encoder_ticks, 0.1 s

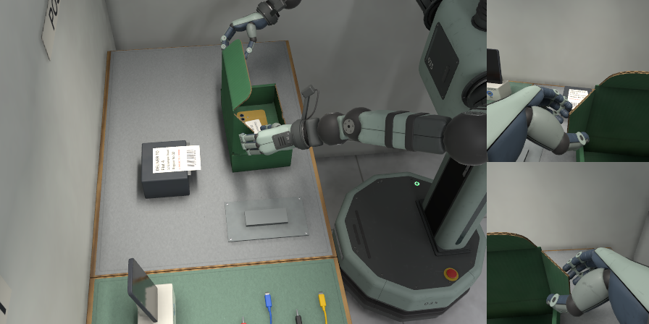R joints 139 39 23 110 1 15 13, 602 -160 972, 31 72 -61, 92 -39 2, 39, tips 13 14 104, 18 67 104, 4 63 105, -11 62 102. L joints 135 39 36 115 14 25 19, 590 119 974, 36 -71 -61, -90 -44 -2, 38, tips 13 -13 104, 18 -67 103, 4 -62 105, -10 -60 102. Torso joints 642. Base. Camera 717 939 1935, -8 -61 -79, -99 12 1
3629,2493,2312,3304,2061,2224,2195,39,13,14,104,18,67,104,4,63,105,-11,62,102,3579,2490,2459,3359,2208,2337,2263,38,13,-13,104,18,-67,103,4,-62,105,-10,-60,102,642,0,0,2048

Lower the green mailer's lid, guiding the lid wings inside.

3610,2521,2287,3201,1987,2028,2078,48,12,9,104,18,69,105,4,69,105,-11,70,102,3571,2548,2424,3289,2106,2170,2091,49,13,-7,104,17,-69,104,3,-69,105,-10,-70,102,642,0,0,2048
